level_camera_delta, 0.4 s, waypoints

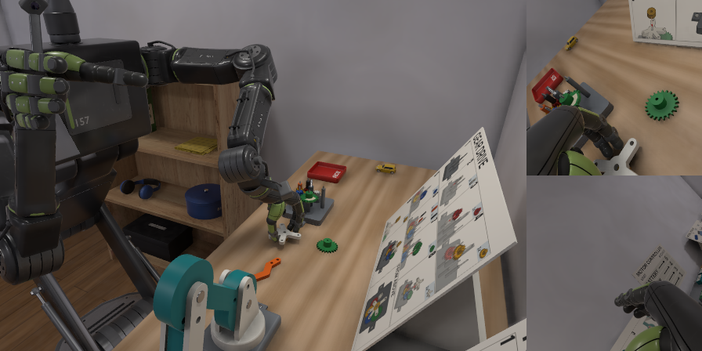R -161 63 366, 96 2 -28, -26 -23 -94, 96, tips 15 -12 123, 21 106 124, 4 106 125, -13 107 122, -28 104 102. L 43 466 687, 2 100 0, -73 2 -68, 40, tips 15 -19 124, 24 -75 125, 6 -74 125, -10 -40 61, -22 -40 55. Base. Camera 491, 0 43 90, 100 1 0

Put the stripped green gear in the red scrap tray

R500500500500500500500 L500480501500500500501t500500500i500500500m500500500r500500503l500500504 B500500500
